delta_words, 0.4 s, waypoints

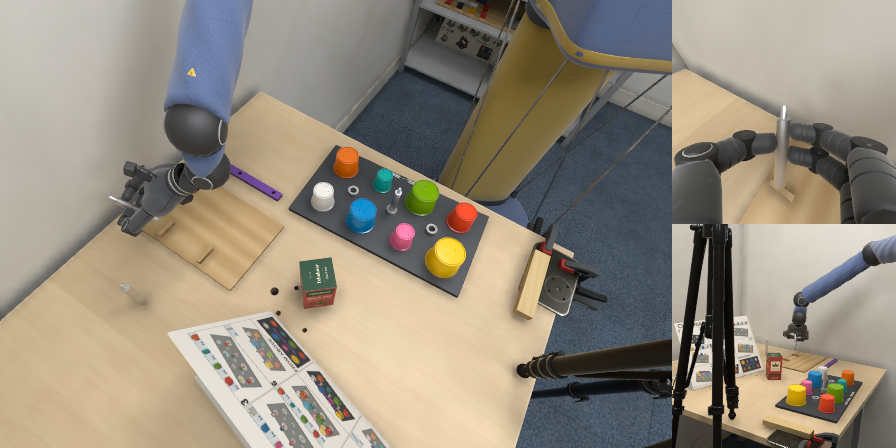R -395 675 407, -78 62 5, 6 -1 100, 11, tips 0 -19 158, 15 14 160, -15 15 160. Base. Camera 783, 6 87 49, 100 -7 0

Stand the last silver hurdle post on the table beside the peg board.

R left 20 up 2 near 18 ccw 5 tipleft 20 close 11t500504499i500496499m500497498 B500500500
